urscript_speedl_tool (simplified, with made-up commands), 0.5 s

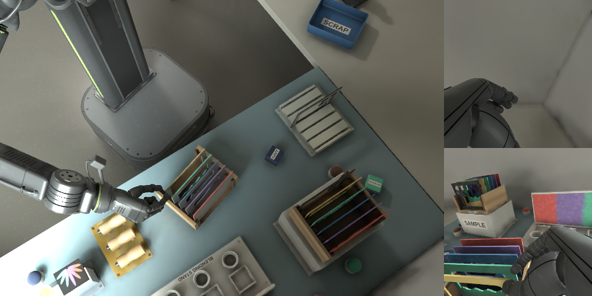R -145 915 239, 58 63 51, 66 0 -75, 3, tips 13 28 105, 13 51 105, 5 36 62, -8 34 55, -18 32 49. L 217 616 662, 46 50 -73, -85 2 -52, 81, tips 13 10 103, 18 -89 104, 3 -89 105, -11 -90 102, -24 -88 86. Base. Camera 1030, -1 94 35, 100 1 0

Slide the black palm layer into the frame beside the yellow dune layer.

right: speedl(in_tool([0.162, 0.036, 0.113, -0.06, 0.02, 0.07]), a=5)
right: rq_move(246)
right: set_thumb([0.000, 0.000, 0.000])
right: set_index([0.000, 0.000, 0.000])
right: set_middle([0.000, 0.000, 0.000])
right: set_ring([0.000, 0.000, 0.000])
right: set_little([0.000, 0.000, 0.002])
left: speedl(in_tool([0.000, -0.001, 0.001, 0.00, 0.00, 0.00]), a=5)
left: rq_move(0)
left: set_thumb([0.000, 0.000, 0.000])
left: set_index([0.000, 0.000, 0.000])
left: set_middle([0.000, 0.000, 0.000])
left: set_ring([0.000, 0.000, 0.000])
left: set_little([0.000, 0.000, 0.000])
set_base([0.000, 0.000, 0.000])
